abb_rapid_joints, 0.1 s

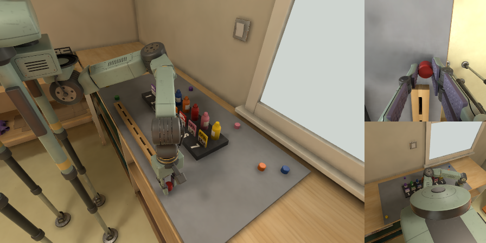R joints 19 107 96 102 74 81 -28, 401 -476 43, 0 0 -100, -100 0 0, 25. Torso joints 619. Base. Camera 242 -784 606, 43 64 -64, 84 -54 2
MoveAbsJ [19.1,107.0,96.4,101.6,74.4,80.6,-28.5], vmax, fine, tool0;
g_MoveTo 24.7;
Set_torso [619.0];
Set_base [0.0,0.0,0.0];

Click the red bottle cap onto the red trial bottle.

MoveAbsJ [15.5,108.3,94.4,102.8,72.9,82.0,-26.3], vmax, fine, tool0;
g_MoveTo 16.6;
Set_base [-0.1,-0.1,0.0];
